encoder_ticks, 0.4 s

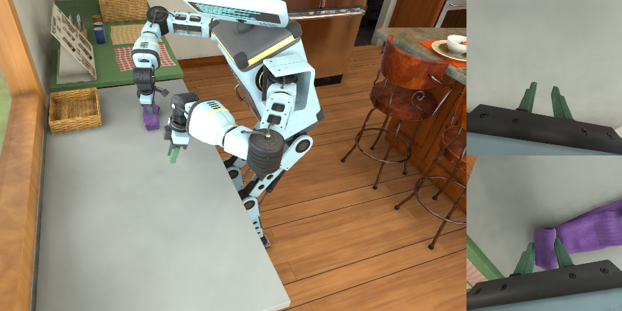R joints 121 32 -115 104 -91 87 -88, 452 -218 832, -13 -33 -94, 33 88 -35, 36. L joints 113 62 -86 127 76 -85 64, 453 266 940, 26 -1 -97, 3 100 0, 30. Torso joints 409. Base. Camera 596 1180 1741, -28 -70 -65, -94 33 5
3419,2416,737,3229,1010,3042,1043,36,3331,2758,1073,3499,2913,1078,2774,30,409,0,0,2048

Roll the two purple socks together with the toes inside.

3415,2379,734,3197,1021,3067,1048,21,3331,2758,1073,3499,2913,1078,2774,30,409,0,0,2048
